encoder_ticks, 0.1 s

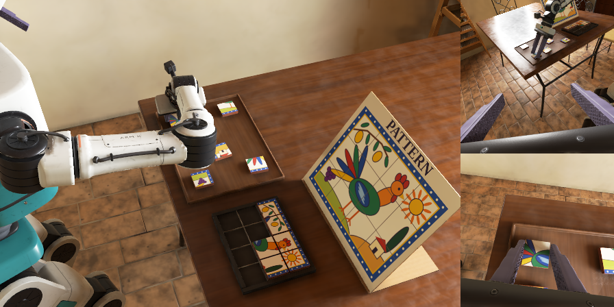R joints 80 26 -102 85 -94 39 -6, 551 8 31, 24 51 -83, 91 -42 1, 49. L joints -42 39 74 128 -61 92 -51, 274 363 237, 52 -66 -55, -79 -61 -2, 128. Torso joints 316. Camera -107 -948 1066, 47 51 -72, 74 -67 0
2956,2349,888,3013,973,2491,1975,49,1569,2493,2890,3500,1353,3090,1470,128,316

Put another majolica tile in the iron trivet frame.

2984,2373,896,3051,971,2513,2004,40,1569,2493,2890,3501,1354,3091,1470,128,316
